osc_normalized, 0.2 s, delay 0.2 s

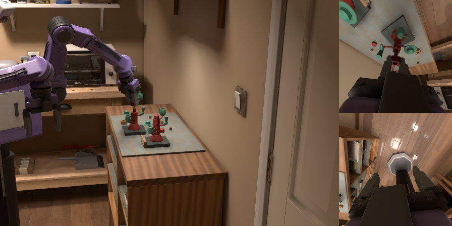R 422 33 214, 0 0 -100, 0 -100 0, 94. L 163 613 160, -10 37 -92, -96 -27 -1, 23. Camera 1725 -575 696, -71 64 -29, 67 74 2

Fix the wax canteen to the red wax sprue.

[0.000, 0.000, 0.000, 0.000, 0.000, 0.000, -1.00, 0.001, 0.001, -0.032, 0.000, 0.000, 0.000, 0.72]
